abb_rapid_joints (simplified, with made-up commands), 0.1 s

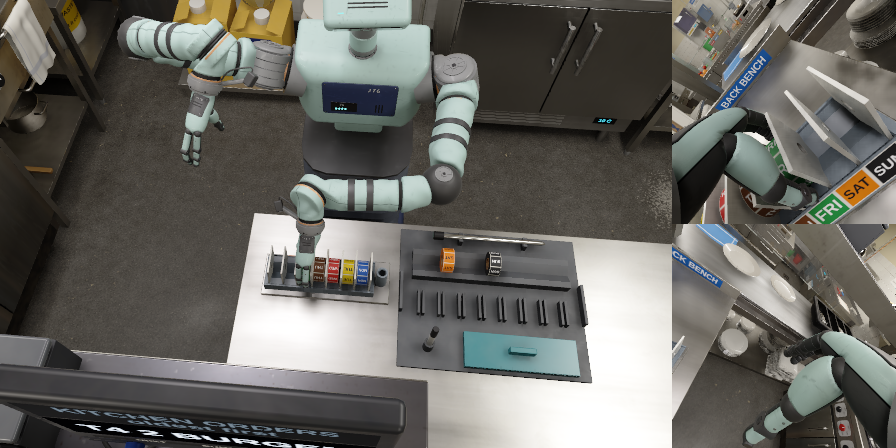R joints 132 95 -75 118 -131 131 -157, 396 -301 363, 0 0 -100, 92 -39 0, 81, tips 13 -10 103, 18 89 104, 3 90 105. L joints 95 17 -74 85 84 -106 122, 517 -104 60, 0 0 -100, -100 -1 0, 62, tips 13 -1 104, 20 -77 105, 6 -76 105. Torso joints 231. Base. Camera 1071 10 1249, -50 -4 -87, -8 100 0
T_ROB_R: MoveAbsJ [131.5,94.8,-74.8,117.7,-130.9,130.9,-156.9], v10, fine, tool0;
T_ROB_R: g_MoveTo 80.6;
T_ROB_R: Set_thumb [12.6,-10.4,103.3];
T_ROB_R: Set_index [17.8,89.0,104.3];
T_ROB_R: Set_middle [3.4,89.6,105.3];
T_ROB_L: MoveAbsJ [95.4,16.5,-74.0,84.7,83.6,-105.9,122.4], v10, fine, tool0;
T_ROB_L: g_MoveTo 62.2;
T_ROB_L: Set_thumb [13.3,-1.5,104.5];
T_ROB_L: Set_index [20.4,-76.6,105.3];
T_ROB_L: Set_middle [5.7,-75.9,105.2];
Set_torso [230.8];
Set_base [0.0,0.0,0.0];

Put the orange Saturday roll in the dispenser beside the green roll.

T_ROB_L: g_MoveTo 68.9;
T_ROB_L: Set_thumb [13.3,1.4,104.4];
T_ROB_L: Set_index [20.4,-79.6,105.2];
T_ROB_L: Set_middle [5.6,-78.6,105.2];
Set_base [0.0,0.1,0.0];
